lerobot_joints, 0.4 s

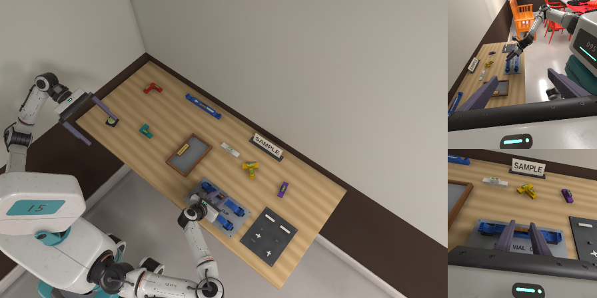R joints 105 74 -121 127 -149 59 85, 537 -354 60, 75 -14 -64, -18 -98 0, 37. L joints 86 45 -43 83 130 -94 140, 452 126 363, -10 -86 -51, -99 10 2, 128. Torso joints 268. Base. Camera 95 -633 1439, 41 24 -88, 48 -87 -2
{"right_j1.pos": 105.4, "right_j2.pos": 74.1, "right_j3.pos": -121.3, "right_j4.pos": 126.7, "right_j5.pos": -149.0, "right_j6.pos": 59.2, "right_j7.pos": 84.7, "right_grip.pos": 29, "left_j1.pos": 86.0, "left_j2.pos": 44.5, "left_j3.pos": -42.7, "left_j4.pos": 82.8, "left_j5.pos": 129.9, "left_j6.pos": -94.3, "left_j7.pos": 140.3, "left_grip.pos": 100, "t1.pos": 268.4, "forward.pos": 0.0, "left.pos": 0.0, "turn_left.pos": 0.0}

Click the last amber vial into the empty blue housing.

{"right_j1.pos": 103.5, "right_j2.pos": 73.9, "right_j3.pos": -121.7, "right_j4.pos": 126.0, "right_j5.pos": -151.1, "right_j6.pos": 58.0, "right_j7.pos": 86.0, "right_grip.pos": 27, "left_j1.pos": 86.0, "left_j2.pos": 44.5, "left_j3.pos": -42.7, "left_j4.pos": 82.8, "left_j5.pos": 129.9, "left_j6.pos": -94.3, "left_j7.pos": 140.3, "left_grip.pos": 100, "t1.pos": 268.4, "forward.pos": 0.2, "left.pos": 0.0, "turn_left.pos": 0.0}
